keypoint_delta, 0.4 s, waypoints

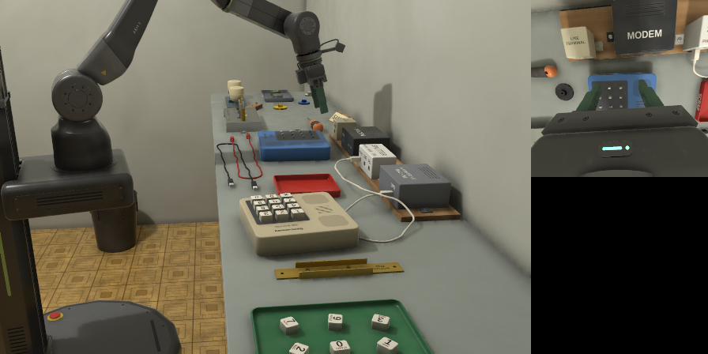R 154 310 1498, 25 97 2, 12 -1 -99, 69. Base. Camera 1242, 0 33 94, 100 0 0

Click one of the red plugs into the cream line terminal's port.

R517539500500500501499501501 B500500500
